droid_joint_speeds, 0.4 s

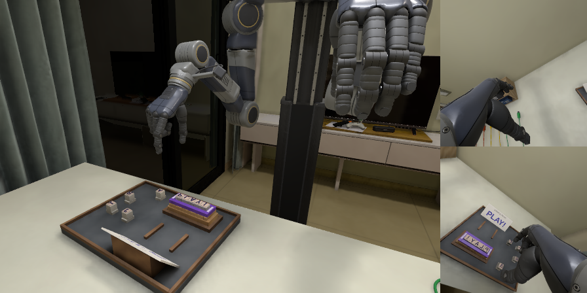R joints 56 -1 -33 126 5 -89 -8, 389 -303 187, 0 0 -100, 97 -23 0, 47, tips 15 4 124, 15 89 125, 6 43 74, -10 40 66, -22 39 59. L joints -28 57 8 83 -20 -103 10, 583 35 354, 0 0 -100, -100 0 0, 96, tips 15 12 123, 21 -106 124, 4 -106 125, -13 -107 122, -28 -104 102. Torso joints 685. Base. Camera 910 -12 395, -90 -28 -34, -31 95 2

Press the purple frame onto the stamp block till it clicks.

done
